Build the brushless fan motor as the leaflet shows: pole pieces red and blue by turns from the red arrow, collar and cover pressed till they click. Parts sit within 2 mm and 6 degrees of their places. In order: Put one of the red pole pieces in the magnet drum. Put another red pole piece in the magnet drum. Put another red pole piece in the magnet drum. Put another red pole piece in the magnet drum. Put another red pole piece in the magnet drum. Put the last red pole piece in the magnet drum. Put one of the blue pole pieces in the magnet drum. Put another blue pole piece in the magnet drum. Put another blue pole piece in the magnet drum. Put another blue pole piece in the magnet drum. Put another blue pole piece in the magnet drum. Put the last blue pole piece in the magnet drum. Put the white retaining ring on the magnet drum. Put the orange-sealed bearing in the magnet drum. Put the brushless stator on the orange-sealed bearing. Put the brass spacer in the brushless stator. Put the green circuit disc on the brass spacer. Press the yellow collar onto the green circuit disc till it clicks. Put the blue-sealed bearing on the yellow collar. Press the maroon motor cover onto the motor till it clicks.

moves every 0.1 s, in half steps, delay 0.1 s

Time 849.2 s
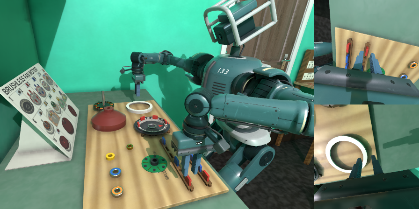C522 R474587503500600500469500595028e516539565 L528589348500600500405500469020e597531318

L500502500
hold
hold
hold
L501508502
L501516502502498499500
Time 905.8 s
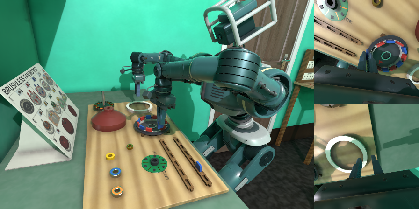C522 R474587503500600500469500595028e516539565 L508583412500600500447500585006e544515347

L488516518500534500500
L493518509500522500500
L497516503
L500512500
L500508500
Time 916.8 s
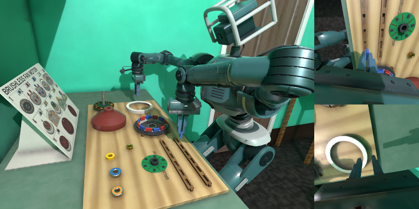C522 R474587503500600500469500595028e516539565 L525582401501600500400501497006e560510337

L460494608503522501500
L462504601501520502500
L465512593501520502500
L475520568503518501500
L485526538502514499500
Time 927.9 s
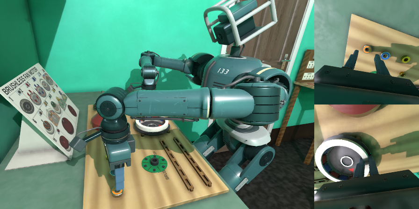C522 R493594446500600500469500595014e488536521 L478587339500600500461500592048e553528334

R500500500500500500515
R500500500500500500512
hold
hold
R500496500502500499505
R500480500
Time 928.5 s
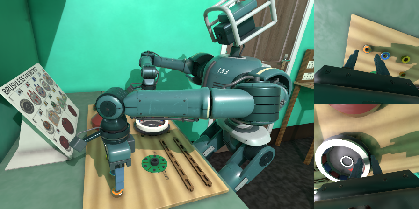C522 R493594446500600500469500595026e488536521 L478587339500600500461500592048e553528334

R498458501500500500500
R490434506498502501500
R476420511500504500500 L500502500
R460420518500504500500 L500514500500508500500
R446430525500504500500 L499526498500516500500
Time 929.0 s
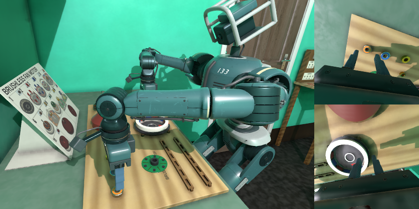C522 R490581448500600500470500596031e489531523 L478588339500600500461500592048e553528334

R429444534500504500500 L500526500500514500500
R418452538500504500500 L500520500
R413464542500504500500 L500514500
R412474543500504500500e507490512 L499508498
R410482544501504502500
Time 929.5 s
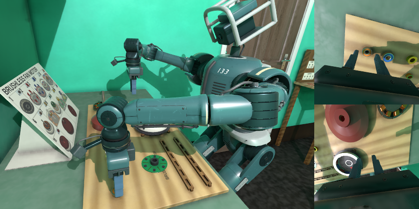C522 R469566458501600500474500597031e491526528 L478593339500600500468500595048e553531334

R408486544501506502500
R408492544
R407496543501504502500
R407500543499504503500
R411502541501506502500
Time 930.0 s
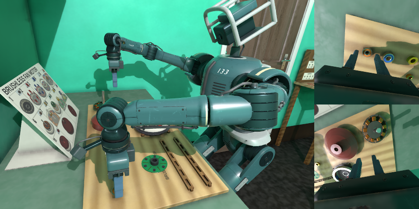C522 R444563470500600500478500598031e490526526 L478593339500600500468500595048e553531334

R429506534501506502500
R449506522 L500502500
R472504511
hold
hold
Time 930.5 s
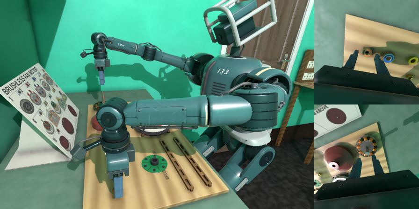C522 R430564477500600500481500598031e489526521 L478594339500600500468500595048e553531334

hold
R500500500 L499506503
L499512503
L499514503
L500514500
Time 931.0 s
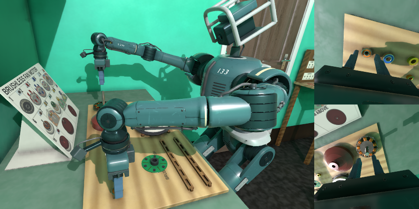C522 R430564477500600500481500598031e489526521 L478595339500600500468500595048e553532334

L500510500
L500508500
hold
hold
L500500500500500500460
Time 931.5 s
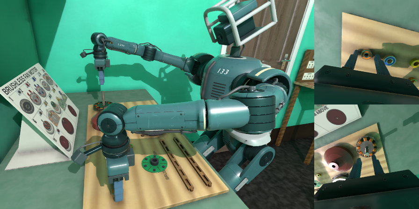C522 R430564477500600500481500598031e489526521 L478597339500600500468500595048e552533334

L500500500500500500460
L500500500500500500460
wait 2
L500500500500500500460
L500500500500500500467
hold
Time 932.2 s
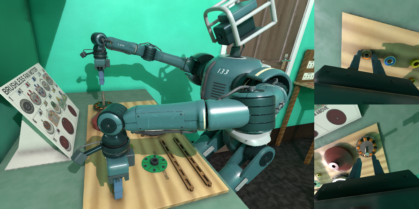C522 R430564477500600500481500598031e489526521 L478597339500600500468500595031e552533334

hold
hold
L502486510
L505472524
L511464550
L517466577
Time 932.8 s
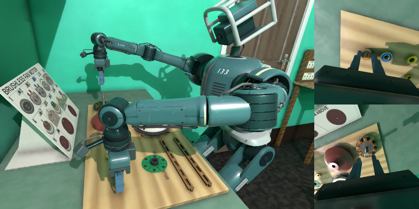C522 R430564477500600500481500598031e489526521 L479593344500600500468500595031e553530334

L522468595
L525472602502500499500
L524478606
L524480606e484476519
L523482605e480474525
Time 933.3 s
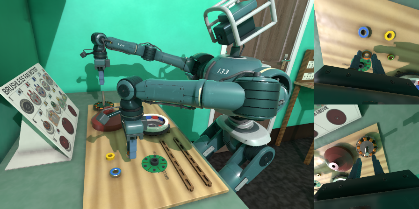C522 R430564477500600500481500598031e489526521 L486586371500600500468500595031e552524336

L524484606e475478529
L525488608e472482532
L525490608e470482538
L525494608e465486543
L525498608e465486548
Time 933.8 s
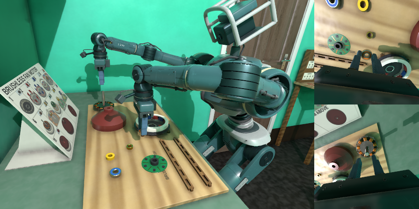C522 R431564477500600500481500598031e489526521 L492583400501600500468500595031e544519346

L523502609
L523506605503500501500
L523516598
L521528586
L514534559
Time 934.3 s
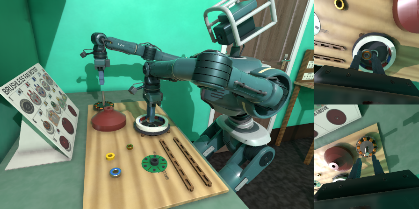C522 R431564477500600500481500598031e489526521 L498585425500600501468500595031e535518358

L506534532
L503528514
L501520504e496504506
L500512500e499498503
L499508498
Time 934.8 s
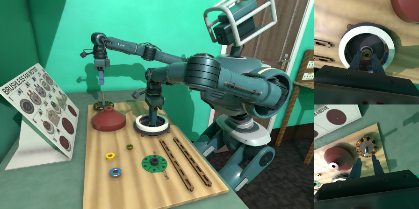C522 R430564477500600500481500598031e489526521 L500593431500600501468499595031e531520365

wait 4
L500500500
hold
hold
L500502500
L501504502
L501506502
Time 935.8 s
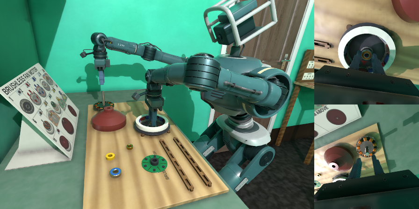C522 R430564477500600500481500598031e489526521 L500594431500600501468499595031e531521365

L500506500
L500508500
L500508500
L500508500
L500506500
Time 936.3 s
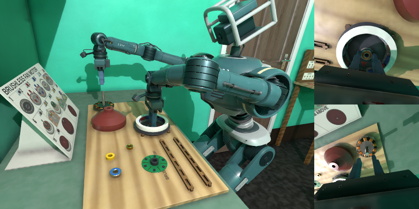C522 R430564477500600500481500598031e489526521 L500596432500600501468499595031e531522365

L500504500
L500502500
L500502500
hold
hold
L500500500500500500515
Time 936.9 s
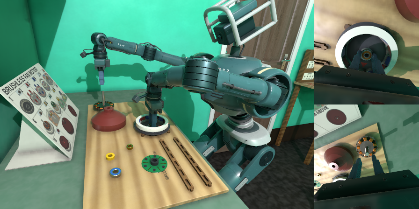C522 R431564477500600500481500598031e489526521 L500597432500600501468499595031e530522365

L500500500500500500511
hold
hold
L499490498
L500472496
R500508500500492500500 L498456484
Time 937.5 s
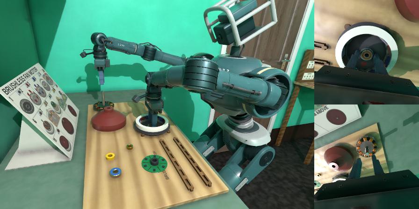C522 R430564477500600500481500598031e489526521 L500595431500600501468499595042e531521365

R500522500500478500500 L493454466
R500528500500476500500 L488458442
R500522500500486500500 L486468420
R500516500 L484478403
R500510500 L484488397
